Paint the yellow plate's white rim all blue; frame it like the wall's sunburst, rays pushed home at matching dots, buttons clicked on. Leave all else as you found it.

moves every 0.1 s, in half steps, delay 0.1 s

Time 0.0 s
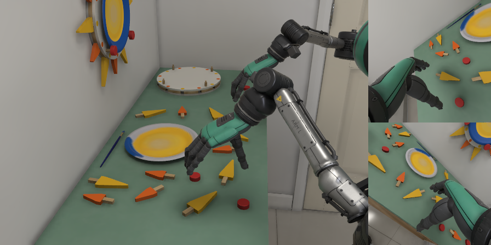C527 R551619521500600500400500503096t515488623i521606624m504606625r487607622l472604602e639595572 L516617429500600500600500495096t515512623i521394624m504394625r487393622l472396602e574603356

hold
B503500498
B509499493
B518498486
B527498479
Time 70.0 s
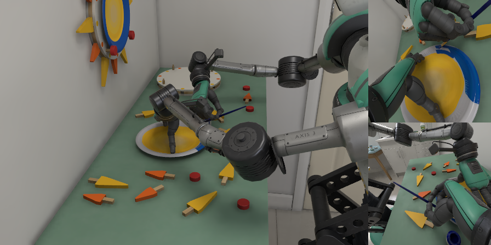C527 R524633514555573458444494417000t518538606i519554608m507545562r490543556l478542551e591614564 L488649511500600500500500400096t515536605i521370607m505369607r487369605l469375583e531602417

R507500445500530500500
R499500453498524501500 Lm500500501
R494502470498516501500
R494502505500498500500
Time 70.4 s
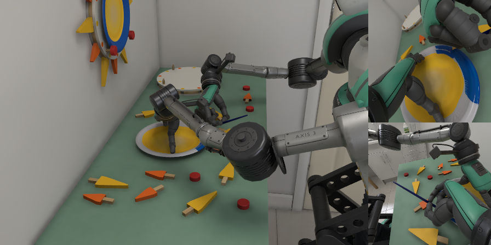C527 R526633503545573449429495430000t518538606i519554608m507545562r490543556l478542551e599617565 L488649511500600500501500400096t515536605i521370607m504369608r487369605l469375583e531602417

R495502540499478498500 Lt501502499
R491500560499466498500 Lm500500501
R488500562500462500500 Lt500502498
R482500558500464500500
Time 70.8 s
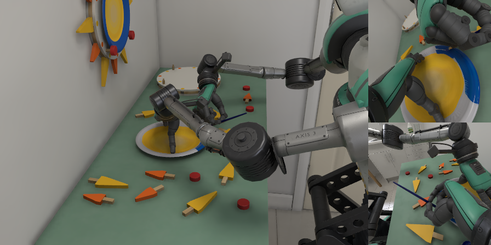C527 R525634509551572453436494423000t518538606i519554608m507545562r490543556l478542551e595616564 L488649511500600501500501400096t515537605i521370607m504370608r487369605l469375583e531602416

R479500553500466500500 Lm499499500
R484500535500478500500
hold
R499500503502498499500
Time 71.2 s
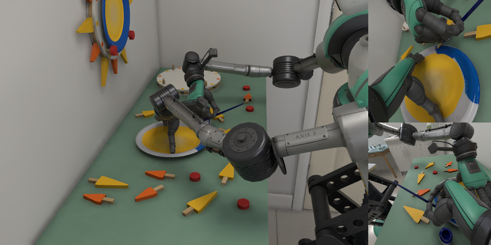C527 R521634519559572465455494411000t518538606i519554608m507545562r490543556l478542551e583613560 L488649511500600501500501400096t515537605i521370607m504370608r487369605l469375583e531602416

hold
hold
R500480500
R500460500496504497500 L499504498
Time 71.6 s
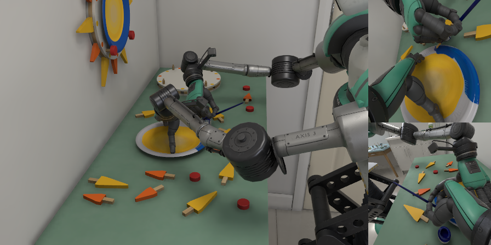C527 R521634520560572466455494411000t518538606i519554608m507545562r490543556l478542551e583613560 L488649511500600501500501400096t514537605i521370607m504370608r487369605l469375583e531602416

R497454504490510489500e500488509 L499496498m500499500
R494464505484516481500e503494505 L499486498497496499500t501502499e496488495
R493468508480522477500 L500484500500484500500e493490486
R494468510475524477500 L501486502500472500500t500500501m500501500
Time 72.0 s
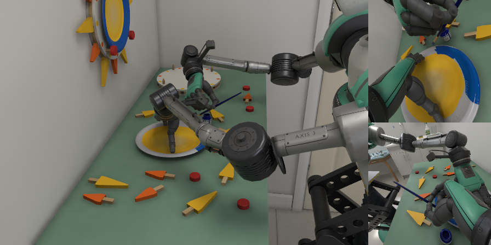C527 R521626520562566458450493414000t518538606i519554608m507545562r490543556l478542551e583611562 L488648511500600500501500400096t515537605i521370607m504369608r487369605l469375583e531601416

R495470512472524476500 L503494501500464500500t500499501
R495472516473524477500 L503498501500462500500
R494474519473526477500 L501500502500460500500
R494476521472526478500 L501500502500460500500
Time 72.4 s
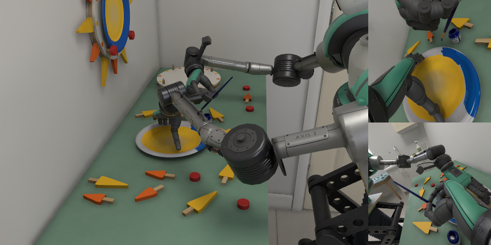C527 R519619522563547438435488425000t518538606i519554608m507545562r490543556l478542551e585612562 L488646511500600500523500403096t515537606i521370607m504370608r487369605l469375583e530601412

R497480521472524478500 L501498502500462500500
R497484521473524477500 L501502502500464500500
R498488523475524477500 L503514501500476500500
R498490523473524477500 L503524501500494500500
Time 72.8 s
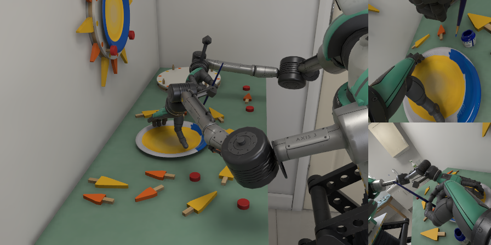C527 R518614525556524421421486440000t518538606i519554608m507545562r490543556l478542551e591615563 L488646512500600500548500412096t515537606i521370607m504370608r487369605l469375583e530602411

R499492525474524479500 L502520499500514500500
R501496524475522481500 L500508500500528500500
R501498520481516485500 L499506498500524500500
R500500513486510489500 Lm502500500
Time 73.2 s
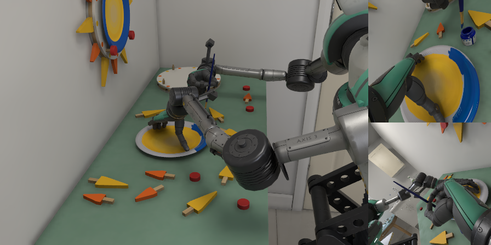C527 R518611530544502410411489456000t518538606i519554608m507545562r490543556l478542551e599618564 L489649512500600501544501410096t516537606i521370607m503370608r487369605l469375583e531603411

R499500507493506495500 Lt499499501
Lm502499500
Lt498499501
Lt498499501
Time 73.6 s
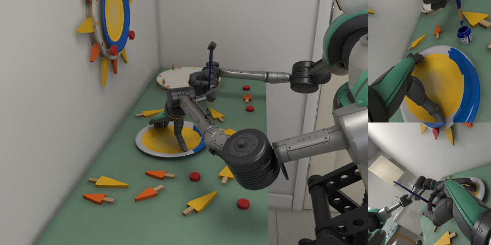C527 R517611532539494408408491462000t518538606i519554608m507545562r490543556l478542551e601619564 L489649512500600501540501408096t516537606i521370607m504370608r487369605l469375583e531603411

hold
R500506500 Lt498499501
R498514501504500498500
R498526501 Lm501499501
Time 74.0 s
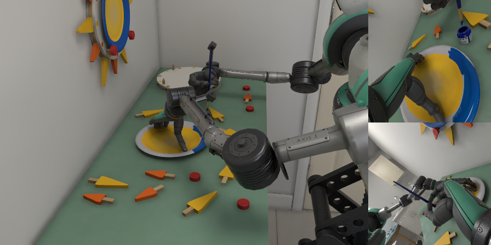C527 R518611532539494408408491462000t518538606i519554608m507545562r490543556l478542551e601619564 L489649512500600501540501408096t516537606i521370607m504370608r487369605l469375583e531603411

R496534502
R499542503 Lt498499501
R497540504e493504495
R499530503 Lt498499501
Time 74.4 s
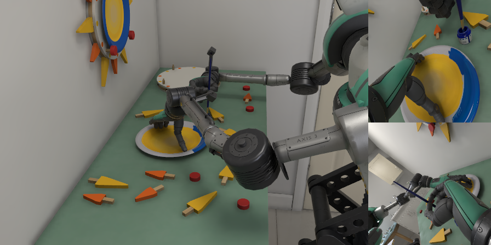C527 R517617532539495408408492462000t518538606i519554608m507545562r490543556l478542551e600620562 L489649512499600501540501408096t515537606i521370607m504370609r487369605l469375583e531603411

R498514501
Lm501499499
R500502500
R500488500
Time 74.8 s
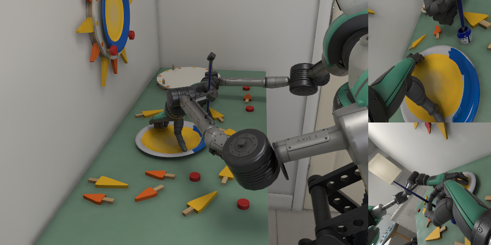C527 R517621532539495408408492462000t518538606i519554608m507545562r490543556l478542551e600621562 L489649512499600501540501408096t515537606i521370607m504370609r487369605l469375583e531603411

R501464497
R500448496500498500500 L499502498
R499446494503496501500 L501490497
R497460490507492505500 L499484498499510498500t498499501
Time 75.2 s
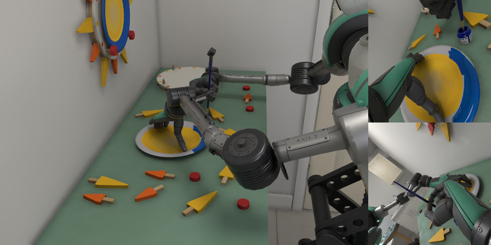C527 R517616532539495408408492461000t518538606i519554608m507545562r490543556l478542551e601620563 L489649512500600500540501408096t515536606i521370607m505369608r487369605l469375583e531603411

R497480484515486513500 L499486498500522500500
R495498480520480519500 L500492500500532500500t501500500m499501500
R495504480521476521500 L499496498500536500500t502501499
R497508479521474521500 L499498498500536500500e498488514
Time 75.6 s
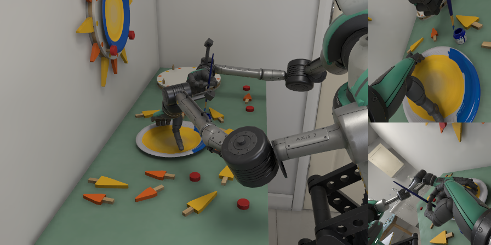C527 R517611529547507412413490452000t518538606i519554608m507545562r490543556l478542551e596617564 L489647511500600500528500404096t513536607i521370607m505369608r487369605l469375583e530602412

R497512479523474520500 L499500498500536500500
R498516479526474521500 L499506498500528500500
R499520480525476519500 L502522499
R501524479525476519500 L502524499500512500500
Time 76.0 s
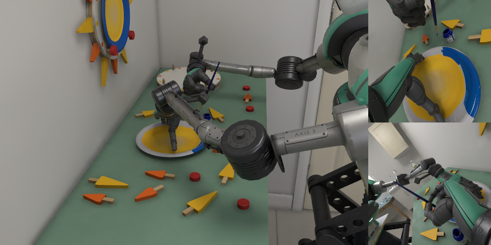C527 R517615526560527424424487436000t518538606i519554608m507545562r490543556l478542551e586614561 L488647511500600500505500400096t515537606i521370607m504370608r487369605l469375583e530600415

R502528481525476519500 L502516499500520500500
R501528484524474522500 L501508497500524500500
R500530487522474523500 Lt498499501
R501530488522474523500 L499508498m502499501
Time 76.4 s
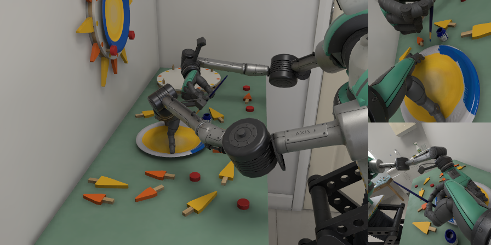C527 R517621522566547442438490422000t518538606i519554608m507545562r490543556l478542551e580611559 L489649511500600500493500400096t517537605i521370607m503370607r487369605l469375583e531600418

R502532490522476523500e487486500 Lt497499501
R501530493520478522500e490480507
R501528497515478522500e493482508 Lt497499501
R502524499511482517500 Lt497499501
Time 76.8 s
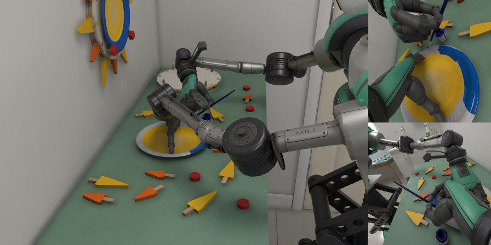C527 R518628521565565461454494412000t518538606i519554608m507545562r490543556l478542551e577609559 L489649511500600500492500400096t516537606i521370607m503370608r487369605l469375583e531600418

R500516500508488512500 Lt497499501
R498510501505494506500 Lm502499501
R498504501
Lt496499501
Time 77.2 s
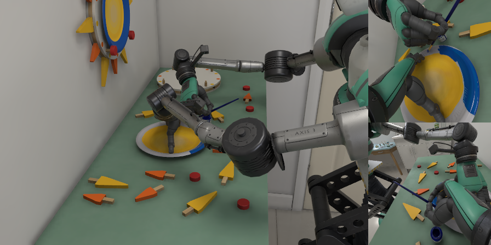C527 R518632521562573471463495407000t518538606i519554608m507545562r490543556l478542551e576607559 L489649511500600500492500400096t516537606i521370607m504370608r487369605l469375583e531600418

L499510498499502498500
hold
Lm501499500
R500502500
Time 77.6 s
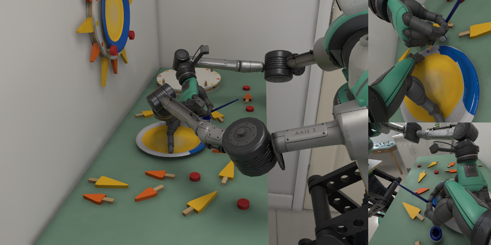C527 R518632521562573472463495407000t518538606i519554608m507545562r490543556l478542551e576607559 L489649511500600501491501400096t515537606i521370607m504370609r487369605l469375583e531600418

R501512502
R504520500497500499500
R510518488497510499500
R518506473497522499500
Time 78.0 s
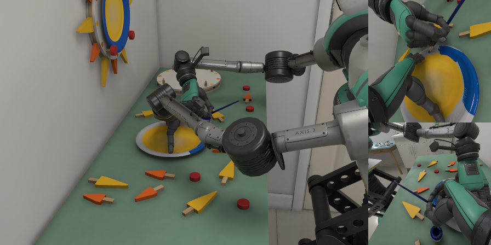C527 R518634521562573471463495407000t518538606i519554608m507545562r490543556l478542551e577608559 L489649511500600501491501400096t515537606i521370607m504369608r487369605l469375583e531600419

R520500463500530500500
R520498459500530500500 Lm500499499
R516500456500530500500 Lt497499501
R513500458500528500500
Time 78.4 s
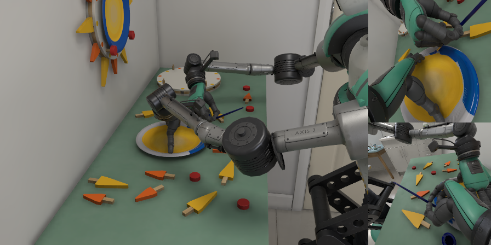C527 R522635514557573461448495415000t518538606i519554608m507545562r490543556l478542551e587612563 L489649511500600501491501400096t515537606i521370607m504369608r487369605l469375583e531600419

R509498478
R504496505497502499500 Lm501500500
R493498535497482499500
R482500554500468500500 Lt497498501m501500501
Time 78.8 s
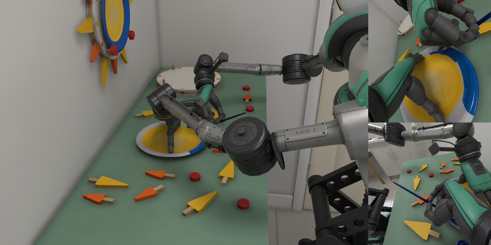C527 R524634509552572454438495421000t518538606i519554608m507545562r490543556l478542551e593613566 L489649511500600500491500400096t515537606i521370607m504369607r487369605l469375583e531600419

R472500561500460500500
R470500557500460500500 Lt498498501
R483490542501472497500e446466484
R499484530e482466509 Lm500500501
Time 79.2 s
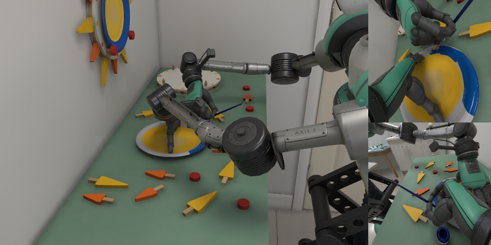C527 R520634521561572467459494409000t518538606i519554608m507545562r490543556l478542551e580610561 L489649511500600500491500400096t514536606i521370607m504369608r487369605l469375583e531600419

R510490524e506478517
R513504518500502500500
R522510489500516500500
R533508457501532502500
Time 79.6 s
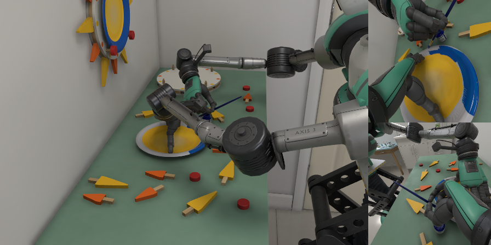C527 R521632526563572471463495407000t518538606i519554608m507545562r490543556l478542551e579605562 L489649511500600500491500400096t514536606i521370607m504369608r487369605l469375583e531600419

R535502436500540500500 Lt499499502
R532500429498542501500
R520500423498542501500
R512500420500542500500
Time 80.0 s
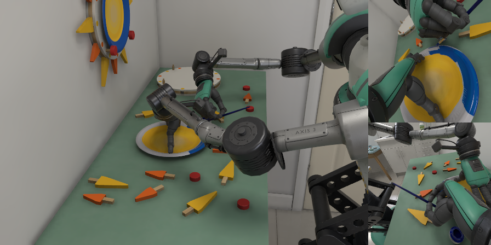C527 R527633515554573457442495418000t517538606i519554608m507545562r490543556l478542551e594608569 L489649511500600500491500400096t514536606i521370607m504369608r487369605l469375583e531600419

R502500417500542500500 Lt499499501
R498500428498538501500e530492512
R497494479497512499500
R496492542497482499500 Lm500501501
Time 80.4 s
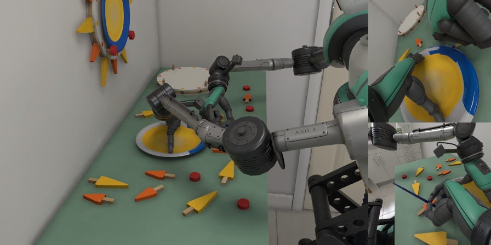C527 R528633498540573444422495437000t517538606i519554608m507545562r490543556l478542551e604607572 L489649511500600500491500400096t515536606i521370607m504369608r487369605l469375583e531600419

R490496576500462500500 Lt500499501
R486504580500456500500
R479506575499456498500
R473502573499458498500
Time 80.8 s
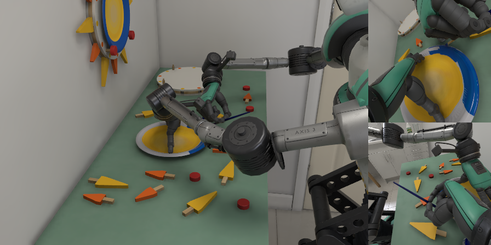C527 R527633510550573453435495424000t517538606i519554608m507545562r490543556l478542551e598608571 L489649511500600500491500400096t515536606i521370607m504370608r487369605l469375583e531600419

R466500568500458500500
R467500556500462500500
R487502511502488499500
R513502463502518499500 Lt499498501
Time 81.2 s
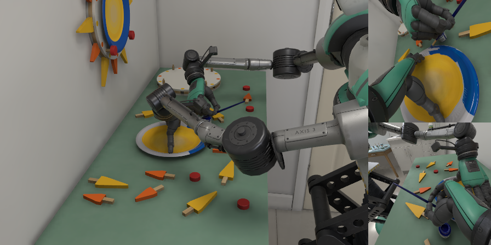C527 R522633523561572467458494409000t517538606i519554608m507545562r490543556l478542551e583607564 L489649511500600500491500400096t515536606i521370607m504370608r487369605l469375583e531600419

R528502435502538499500
R527500433500540500500e575504535 Lt499498501
R513502454498528501500 Lm499501500
R497502481498510501500
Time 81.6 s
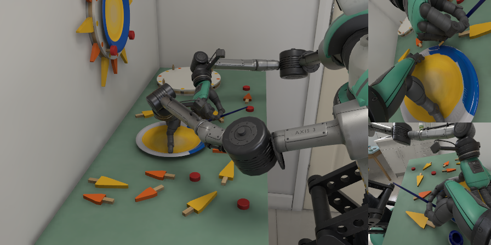C527 R525633513554572457442495418000t517538606i519554608m507545562r490543556l478542551e593609568 L489649511500600500491500400096t515536606i521370607m504370608r487369605l469375583e531600419

R483502520500486500500
R477502549499468498500
R468502562499460498500 Lm500501501
R468502558500460500500
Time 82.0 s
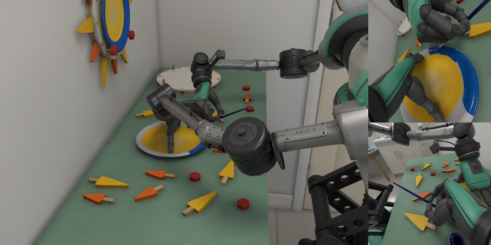C527 R524634515556572460447494416000t517538606i519554608m507545562r490543556l478542551e589608567 L489649511500600500491500400096t515536606i521370607m504370607r487369605l469375583e531600419

R477500536500472500500 Lm500501502
hold
R499500503
hold
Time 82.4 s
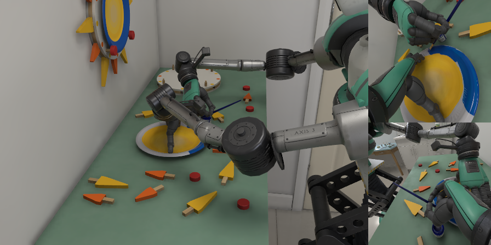C527 R519634524563572471464494407000t517538606i519554608m507545562r490543556l478542551e578606561 L489649511500600500491500400096t515536606i521370607m504369608r487369605l469375583e531600419

R498500501
R498490501
R500472500 Lm500501501
R500460500497506495500 L499502498
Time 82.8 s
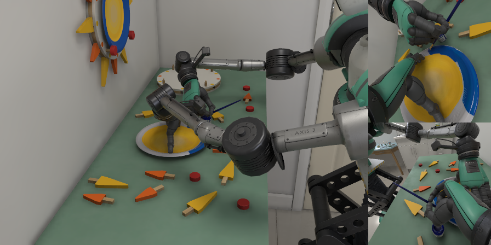C527 R519633524563572471464494407000t517538606i519554608m507545562r490543556l478542551e578606561 L489649511500600501491501400096t515536606i521370607m504370608r487369605l469375583e531600419

R498462501491514487500 L498492496t500499501
R495470503485520478500 L497486499500490500500
R495472503481524476500 L498486501500476500500t500500501
R496472502480524477500 L501492502500464500500t500501500m500499499
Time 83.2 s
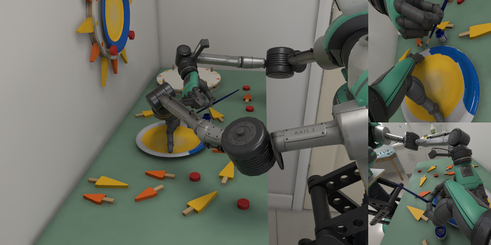C527 R519626524566565462456493411000t517538606i519554608m507545562r490543556l478542551e578605562 L488648511500600500493500400096t515535607i521370607m504370609r487369605l469375583e531600418

R498472505478524477500 L503496501500460500500t500501499
R498476510477526480500 L503498501500458500500e495498476
R499476512477526480500 L501500502500458500500
R499478512477526480500 L501498502500460500500
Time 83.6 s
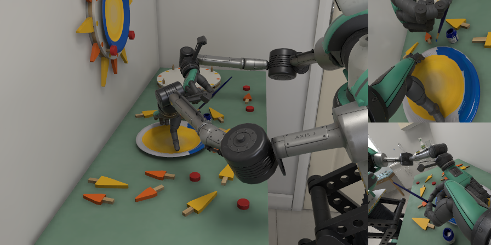C527 R518620524566548443440488421000t517538606i519554608m507545562r490543556l478542551e581607563 L488647511500600500519500402096t515536606i521370607m504370608r487369605l469375583e530601413

R500480513475524481500e531508514 L501500502500460500500
R499482516475524481500 L501500502500460500500
R499486516476524478500 L501500502500458500500
R501490515478526477500 L503500501500458500500
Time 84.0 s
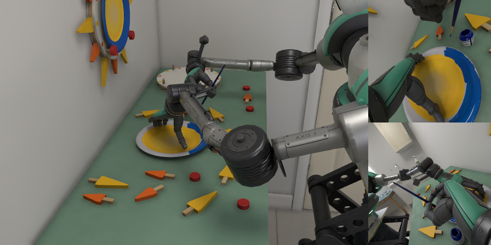C527 R518615526560528425426485435000t517538606i519554608m507545562r490543556l478542551e588609566 L488647512500600500546500411096t515536606i521370607m504369608r487369605l469375583e530601411

R502492517478526477500 L501498502500458500500
R502492517477524480500e541522502 L501506502500468500500
R502496517478522482500e538530495 L501520502
R501498515481518485500e534530492 L502524499500504500500
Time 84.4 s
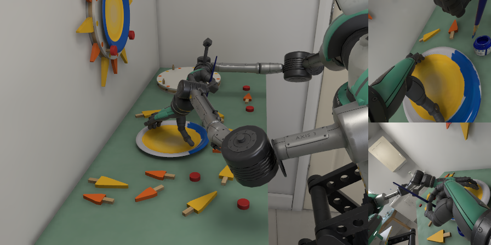C527 R517612529549507413414488451000t517538606i519554608m507545562r490543556l478542551e596612567 L489647512500600500568500427096t515536606i521370607m504369608r487369605l469375583e530602412

R502498513487514486500e526522494 L499514498500522500500
R502498508492508493500 L501508497500528500500
hold
Lm502500501
